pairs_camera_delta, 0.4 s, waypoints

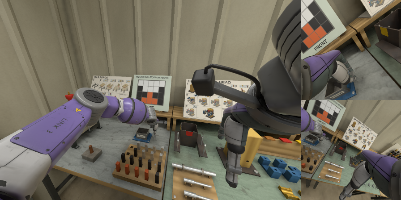R 163 111 213, 0 94 34, 49 -30 82, 96, tips 15 -12 123, 21 106 124, 4 106 125, -13 107 122. L 32 221 692, 0 92 39, -21 38 -90, 3, tips 17 -34 124, 16 -58 125, 6 -45 63, -10 -43 56. Base. Camera 1280, 0 -94 -34

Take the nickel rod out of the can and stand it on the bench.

R: position x=+0 y=+0 z=+0 thumb thumb_x=+0 thumb_y=+0 thumb_z=+0 | L: position x=+0 y=+7 z=+3 rotation rx=+0.1 ry=+0.0 rz=+0.0 grip=-3 thumb thumb_x=+0 thumb_y=-14 thumb_z=-5 index index_x=+2 index_y=+13 index_z=-5 middle middle_x=+0 middle_y=+0 middle_z=+0 ring ring_x=+0 ring_y=+1 ring_z=+1
